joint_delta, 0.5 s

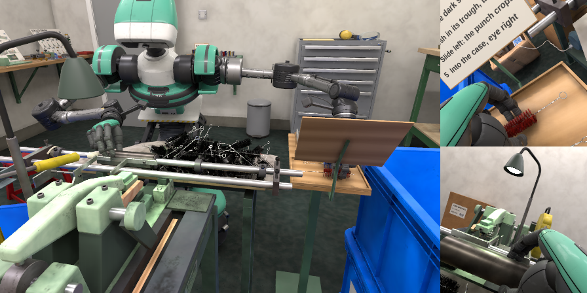R joints 80 37 -70 121 -9 -65 92, 638 15 765, 60 37 -71, 78 -8 63, 42, tips 15 20 124, 24 73 125, 7 79 125, -10 41 61, -21 40 55. L joints 82 86 -55 69 102 -56 -25, 583 620 718, 0 -1 -100, -100 4 0, 27, tips 15 -26 124, 24 -67 126, 6 -68 125, -10 -40 66, -21 -39 59. Torso joints 45. Base. Camera 1318 376 1092, -92 -10 -39, -10 99 -1

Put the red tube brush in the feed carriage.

R500500500496507501499485t501506499i499498499m500498500r500500500l500500500 L501499501498499497499499t500500500i500499500r500500499l501500500 B500500500
